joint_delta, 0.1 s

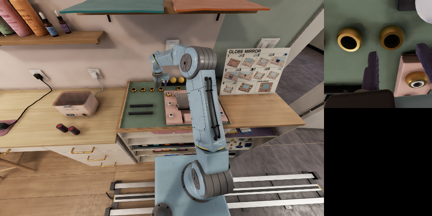R joints -6 43 20 79 -35 71 -1, 629 184 58, 0 1 -100, 17 -99 -1, 51. Torso joints 435. Base. Camera 15 181 576, 62 -3 -78, -4 -100 0

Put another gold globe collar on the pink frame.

R498519496501502476511500
